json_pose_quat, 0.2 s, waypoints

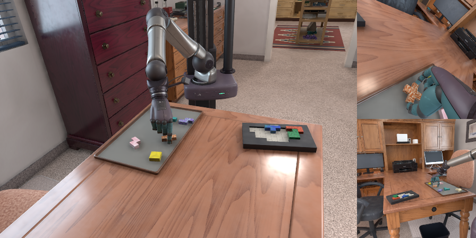R 627 -177 24, 0 0 -100, 99 12 0, 32, tips 15 14 124, 15 77 125, 6 45 63, -10 42 56, -22 41 51. Camera 1424 -113 550, -87 -2 -50, 1 100 -6
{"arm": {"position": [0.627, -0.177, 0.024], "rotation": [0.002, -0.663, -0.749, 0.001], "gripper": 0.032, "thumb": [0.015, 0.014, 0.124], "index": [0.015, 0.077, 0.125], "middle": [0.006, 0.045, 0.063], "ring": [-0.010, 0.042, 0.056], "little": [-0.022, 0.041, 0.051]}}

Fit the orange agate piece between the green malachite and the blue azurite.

{"arm": {"position": [0.627, -0.173, 0.035], "rotation": [0.003, -0.665, -0.747, 0.001], "gripper": 0.016, "thumb": [0.015, 0.028, 0.122], "index": [0.016, 0.064, 0.123], "ring": [-0.011, 0.042, 0.057], "little": [-0.021, 0.041, 0.051]}}
